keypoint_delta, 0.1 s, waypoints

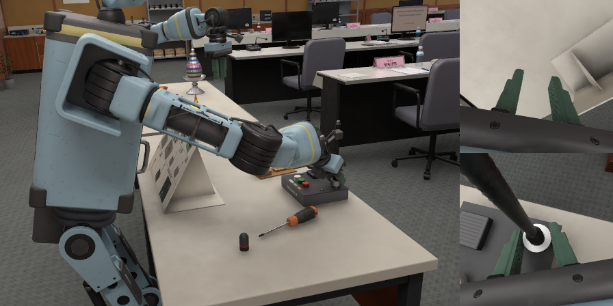R 304 541 1287, 49 74 46, 69 -1 -73, 34. L -48 277 1692, 1 100 0, -57 1 -82, 34. Base. Camera 608, -1 33 94, 100 4 0

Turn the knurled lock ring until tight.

R486500520543500462509500461 L500500500499500500499500499 B500500500
